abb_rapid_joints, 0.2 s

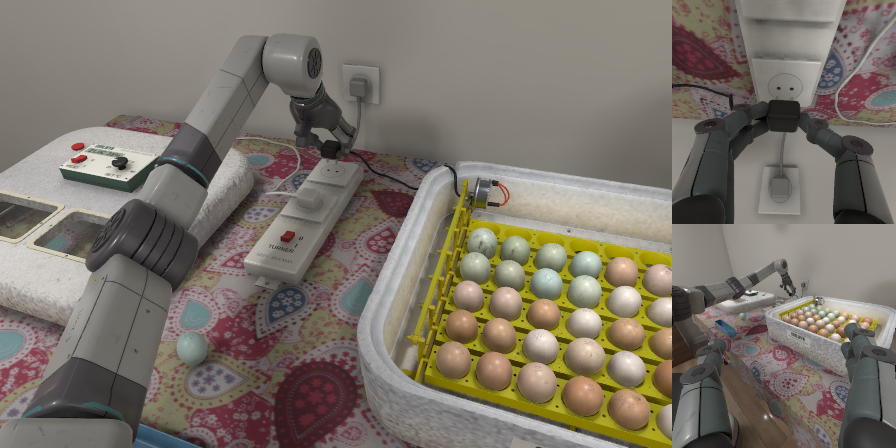R joints 66 51 -17 132 122 -54 61, 558 -56 239, 1 99 -12, 100 -1 2, 126, tips 0 -75 146, 12 74 147, -12 74 147. L joints 99 75 -34 40 -125 83 91, 631 871 103, 33 31 -89, -70 71 -1, 29, tips 0 23 145, 12 -24 146, -12 -24 147. Torso joints 42. Camera 320 57 598, 28 73 -62, 92 -40 -5
T_ROB_R: MoveAbsJ [66.2,50.7,-17.3,131.7,121.9,-54.4,61.1], vmax, fine, tool0;
T_ROB_R: g_MoveTo 126.1;
T_ROB_R: Set_thumb [0.0,-74.9,145.6];
T_ROB_R: Set_index [11.5,73.6,146.7];
T_ROB_R: Set_middle [-11.5,73.6,146.7];
T_ROB_L: MoveAbsJ [98.9,74.8,-34.1,40.1,-124.7,83.1,91.2], vmax, fine, tool0;
T_ROB_L: g_MoveTo 29.0;
T_ROB_L: Set_thumb [0.0,22.6,144.5];
T_ROB_L: Set_index [11.5,-23.6,146.3];
T_ROB_L: Set_middle [-11.5,-23.5,146.5];
Set_torso [42.3];

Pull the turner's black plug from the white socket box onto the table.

T_ROB_R: MoveAbsJ [66.2,50.6,-17.5,131.5,121.8,-54.4,61.1], vmax, fine, tool0;
T_ROB_L: MoveAbsJ [101.6,72.9,-35.2,43.5,-126.8,89.8,95.1], vmax, fine, tool0;
T_ROB_L: g_MoveTo 14.3;
T_ROB_L: Set_thumb [0.0,-9.9,128.0];
T_ROB_L: Set_index [11.5,4.4,135.3];
T_ROB_L: Set_middle [-11.5,3.5,135.5];
